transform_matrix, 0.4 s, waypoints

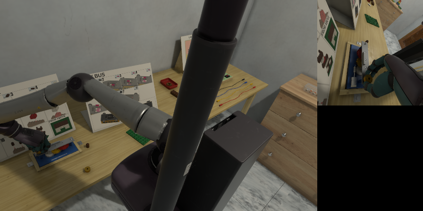R 535 278 834, 0 1 -100, -46 -89 -1, 17, tips 16 31 123, 23 62 125, 6 63 125, -10 43 56, -22 42 51. Base. Camera -192 380 1621, 53 -59 -61, -65 -74 14
matrix: 0.889 -0.457 0.000 0.535 -0.457 -0.889 0.011 0.278 -0.005 -0.009 -1.000 0.834; gripper: 0.017; thumb: 0.016 0.031 0.123; index: 0.023 0.062 0.125; middle: 0.006 0.063 0.125; ring: -0.010 0.043 0.056; little: -0.022 0.042 0.051
base: 0.000 0.000 0.000

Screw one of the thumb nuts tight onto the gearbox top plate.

matrix: -0.029 -1.000 -0.009 0.536 -0.999 0.029 0.013 0.278 -0.012 0.009 -1.000 0.835; gripper: 0.002; thumb: 0.018 0.047 0.118; index: 0.022 0.055 0.123; middle: 0.006 0.055 0.122; ring: -0.010 0.043 0.055; little: -0.021 0.042 0.051
